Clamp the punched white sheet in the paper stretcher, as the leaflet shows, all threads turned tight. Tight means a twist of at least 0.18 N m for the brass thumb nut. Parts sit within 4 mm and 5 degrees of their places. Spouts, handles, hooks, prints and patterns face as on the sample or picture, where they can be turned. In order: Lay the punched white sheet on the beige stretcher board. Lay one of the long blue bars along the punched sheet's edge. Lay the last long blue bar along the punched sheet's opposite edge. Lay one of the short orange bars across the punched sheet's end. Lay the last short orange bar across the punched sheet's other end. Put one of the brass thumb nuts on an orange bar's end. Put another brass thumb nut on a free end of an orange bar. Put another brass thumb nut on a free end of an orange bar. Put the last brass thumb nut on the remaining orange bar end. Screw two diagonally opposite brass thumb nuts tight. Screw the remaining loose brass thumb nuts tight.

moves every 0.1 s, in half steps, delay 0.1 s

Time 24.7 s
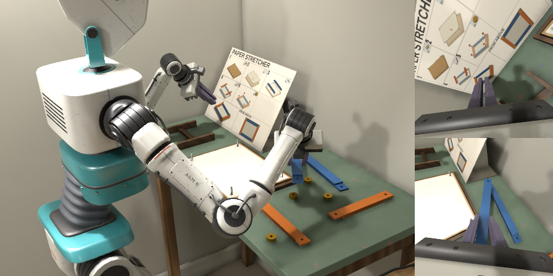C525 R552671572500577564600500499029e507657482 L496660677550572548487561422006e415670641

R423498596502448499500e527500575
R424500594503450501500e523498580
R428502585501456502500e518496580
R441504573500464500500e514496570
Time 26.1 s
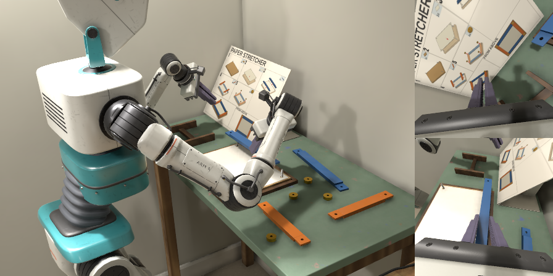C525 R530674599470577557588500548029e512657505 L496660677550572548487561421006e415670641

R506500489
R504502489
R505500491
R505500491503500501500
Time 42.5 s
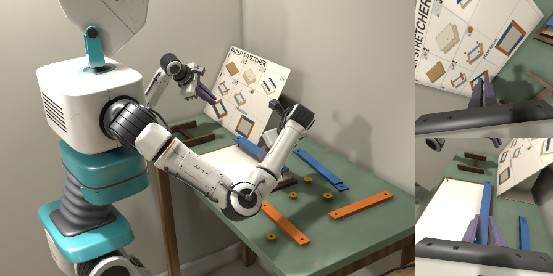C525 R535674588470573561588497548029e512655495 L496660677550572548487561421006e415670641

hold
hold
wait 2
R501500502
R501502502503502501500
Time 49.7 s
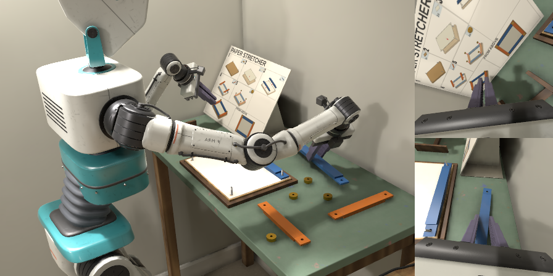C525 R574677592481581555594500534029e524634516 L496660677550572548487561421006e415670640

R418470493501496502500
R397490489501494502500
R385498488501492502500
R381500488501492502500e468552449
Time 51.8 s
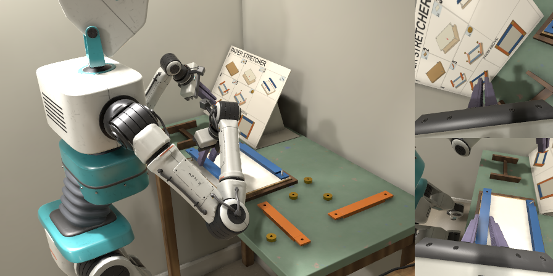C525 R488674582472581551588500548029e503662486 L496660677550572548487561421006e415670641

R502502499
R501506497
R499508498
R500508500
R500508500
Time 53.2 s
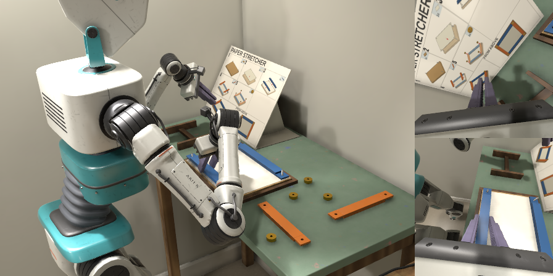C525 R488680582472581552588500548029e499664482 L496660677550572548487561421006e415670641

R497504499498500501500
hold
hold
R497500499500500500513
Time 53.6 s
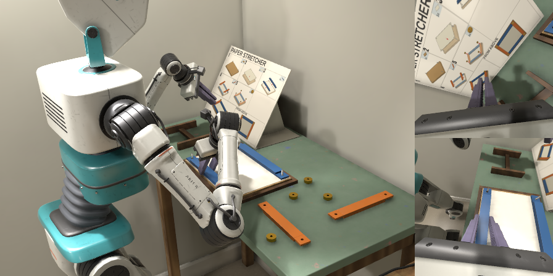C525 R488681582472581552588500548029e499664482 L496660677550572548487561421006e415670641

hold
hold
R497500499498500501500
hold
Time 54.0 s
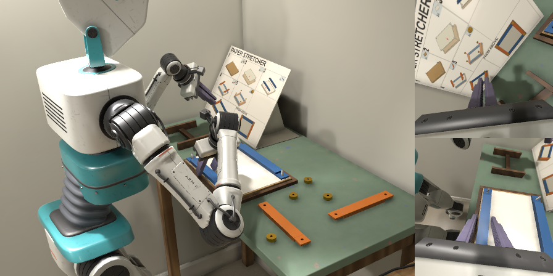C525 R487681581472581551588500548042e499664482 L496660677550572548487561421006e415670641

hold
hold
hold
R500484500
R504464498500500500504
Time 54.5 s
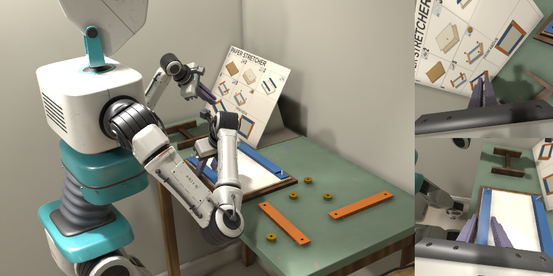C525 R487680582472581551588500548042e500664483 L496660677550572548487561421006e415670641

R511450486
R522448470
R540466447497500499500e507474462
R558488428497502499500e490472434
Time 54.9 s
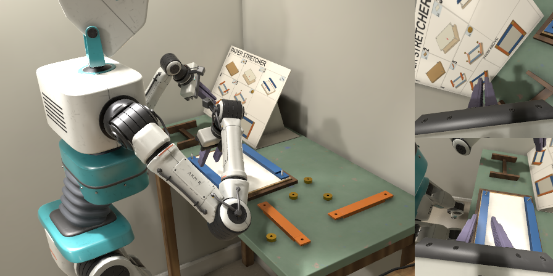C525 R493670575473582551588500547046e504658480 L496660677550572547487561421006e415670641

R565500416497502499500e479468419
R566500413497502499500e477464425
R566500413495502498500e477464434
R568500412495502498500e475468445
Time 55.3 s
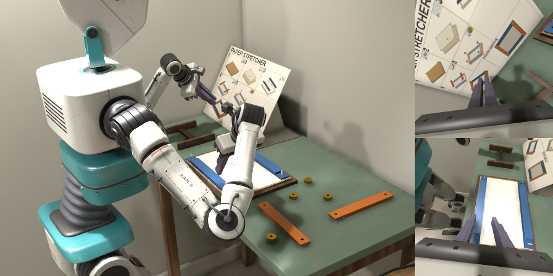C525 R508670556475583550589500546046e499651463 L496660677550572547487561421006e415670641

R568500412e478458446
R568502412495502498500e483452448
R568502412e487458462
R567502415495502498500e487460466
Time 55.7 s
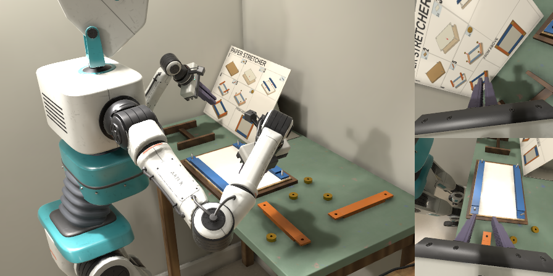C525 R523670537476584548589500545046e494642452 L496660677550572547487561421006e415670641

R562508419e491466475
R556516429497502497500
R532526459
R510532489
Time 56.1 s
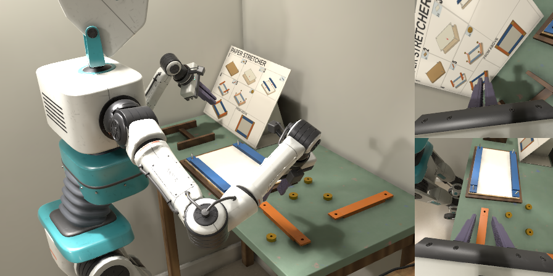C525 R534673523477585547590500544046e492639449 L496660677550572548487561421006e415670641

R503522501
hold
R498502501
hold
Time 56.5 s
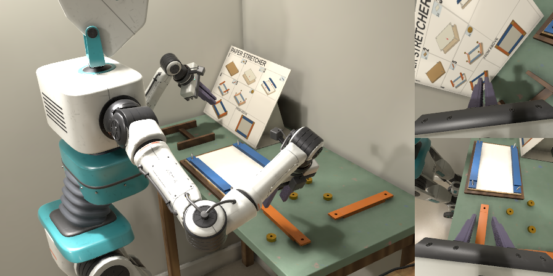C525 R534676523478586547590500544046e492640449 L496660677550572548487561421006e415670641

R500502500498500501500
R499512503
R498524505
R496534506
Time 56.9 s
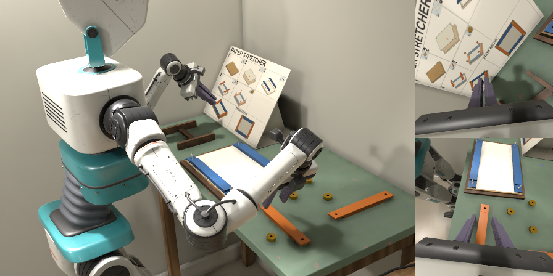C525 R534678524477586546590500544046e491640449 L496660677550572548487561421006e415670641

R497538508
R496534506
R498528505
R499516503
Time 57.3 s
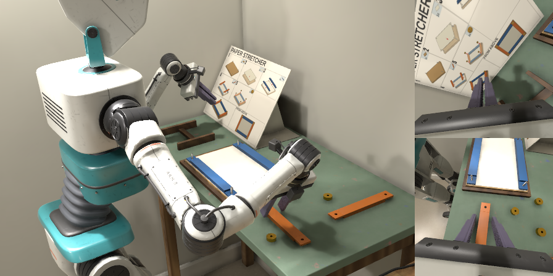C525 R533686525477586546590500544046e490643449 L496660677550572548487561421006e415670641

R500504500500502500500
R500500500
R500500500500500500460
R500500500500500500460
R500500500500500500460
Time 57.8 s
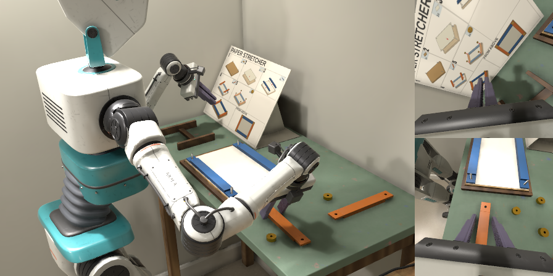C525 R533686525478586546590500543046e490643449 L496660677550572548487561421006e415670641

hold
R500500500500500500471
hold
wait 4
R500482500
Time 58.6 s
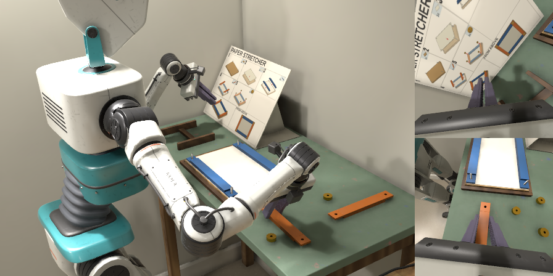C525 R533686525478586546590500543029e490643449 L496660677550572548487561421006e415670641

R501464502
R502444505500504500500
R501432513500512500500
R504444533500532500500
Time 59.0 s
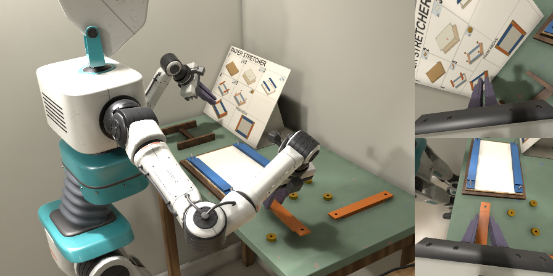C525 R534675526480586547592500539029e492639449 L496660677550572548487561421006e415670641

R507466554500552500500
R509484564502564499500
R509494564502568499500e496516506
R510500561502570499500e507510510
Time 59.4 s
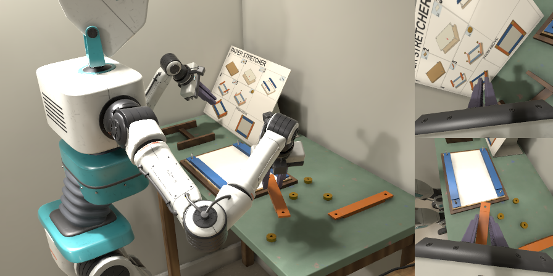C525 R535671539503586550600500495029e492641449 L496660677550572548487561422006e415670641

R512500560502570499500
R510500557500570500500
R509500555501570502500e552514553
R509500555502570499500e556552591
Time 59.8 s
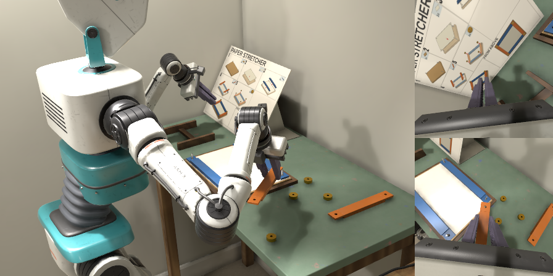C525 R537671552528586542583500445029e500641456 L496660677550572548487561422006e415670641

R508502556502568499500e554562616
R507504550502558499500e548538608
R504510538500546500500e541510580
R501520522500528500500e525492537
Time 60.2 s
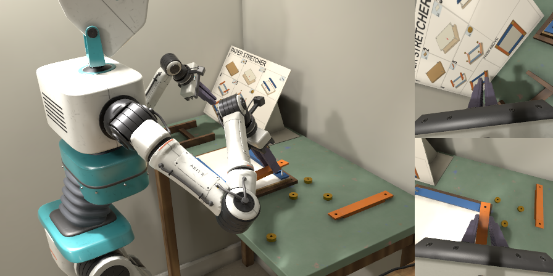C525 R538672563544586526552499414029e511649479 L496660677550572548487561422006e415670641

R500526509e509486500
R500518500e501490488
hold
R500500500500500500500
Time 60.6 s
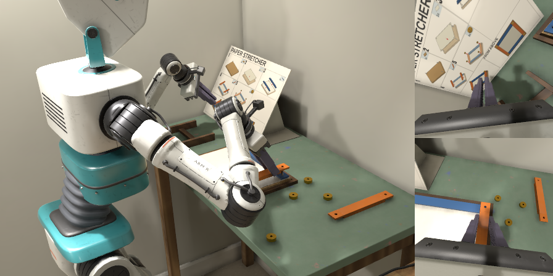C525 R538676564545586524548500412029e512647478 L496660677550572548487561422006e415670641

hold
hold
R499502498
R497502499501502502500
R499504498
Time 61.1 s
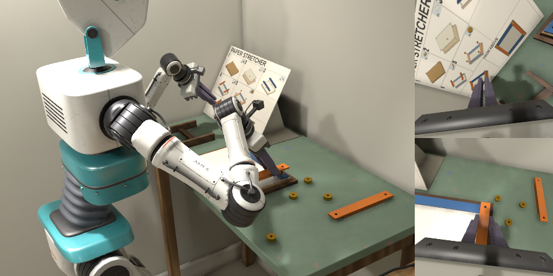C525 R538676564545586524548500412029e512647478 L496660677550572548487561421006e415670641

R500508500
R500508500
R500508500
R500508500
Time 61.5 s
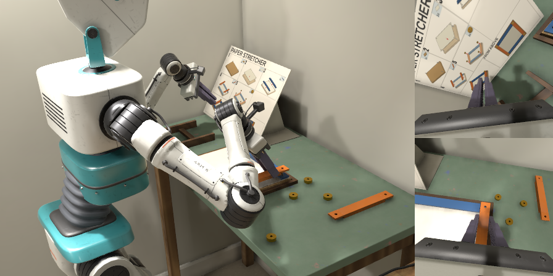C525 R538677564545586524547500412029e511648478 L496660677550572548487561421006e415670641

hold
hold
hold
R499506498
R501514497
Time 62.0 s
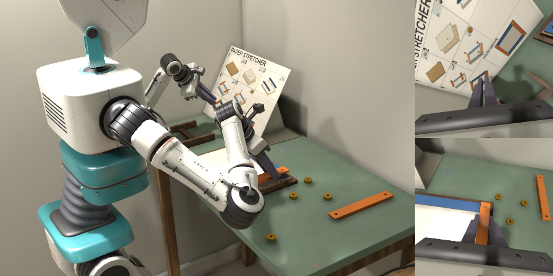C525 R538678564545586524547500412029e511648477 L496660677550572548487561421006e415670641

R501518497
R501514497
R501508497
R501504497500500500500
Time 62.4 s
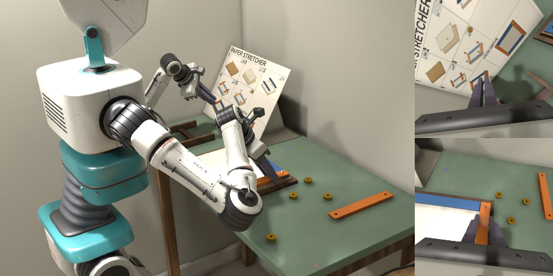C525 R538681564545586524547501412029e510649476 L496660677550572548487561421006e415670641

hold
hold
R501500497500500500513
hold
hold
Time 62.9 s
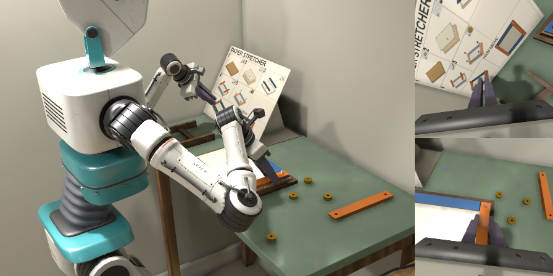C525 R538682564545586525547501412029e510649476 L496660677550572548487561421006e415670641

hold
hold
hold
hold
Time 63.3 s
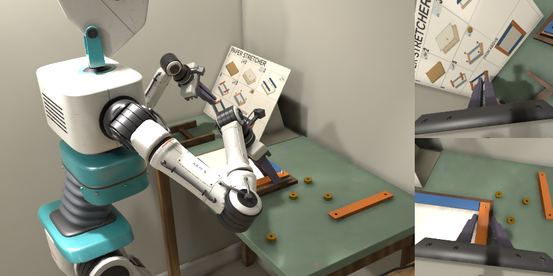C525 R539682563545586525547501412042e510649475 L496660677550572548487561421006e415670641

hold
R500482500
R502462499500500500504
R518450492
R541450479501500497500
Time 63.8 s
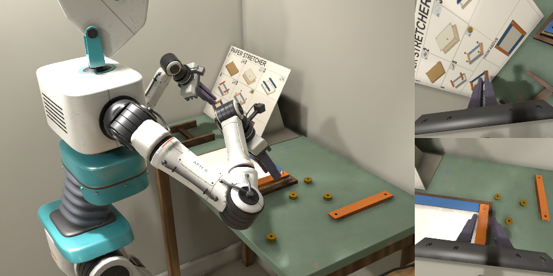C525 R540675562545586525547501412046e512646476 L496660677550572548487561421006e415670641

R569468463502500495500
R591488448501500493500
R599498442503500492500
R601498442503500492500
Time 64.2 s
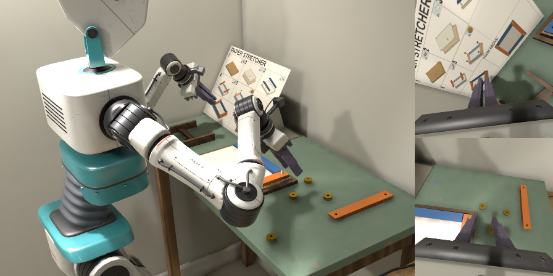C525 R558671552549583526547500412046e510638465 L496660677550572547487561421006e415670641

R602496443503500492500
R602496443503502492500
R601498442503502492500
R599500442503500492500
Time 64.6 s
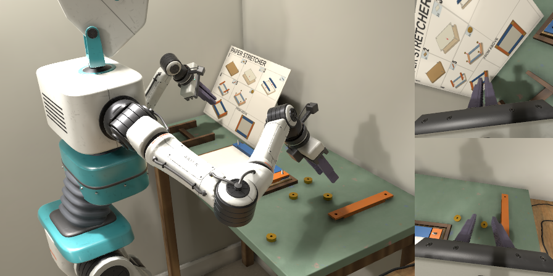C525 R581670540553580528546500411046e507632458 L496660677550572547487561421006e415670641

R595504448503500492500
R587512454503500492500
R558524474
R527532492
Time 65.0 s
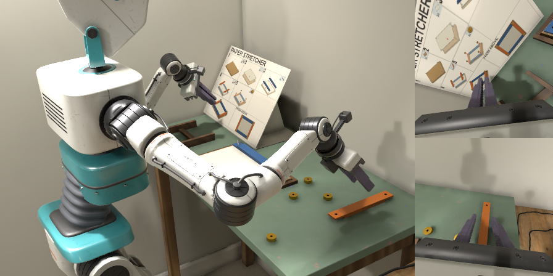C525 R599673530556577530547500412046e507632459 L496660677550572548487561421006e415670641

R508524503
hold
hold
hold
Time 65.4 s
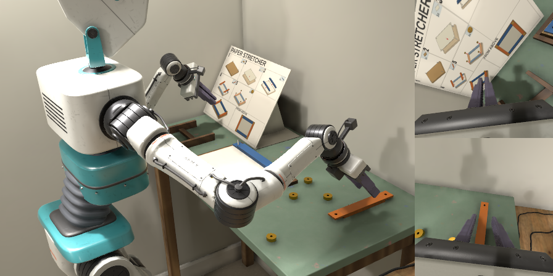C525 R600676531557577530547500412046e508634460 L496660677550572548487561421006e415670641

R501510502
R502524504502502499500
R504534505
R505536506
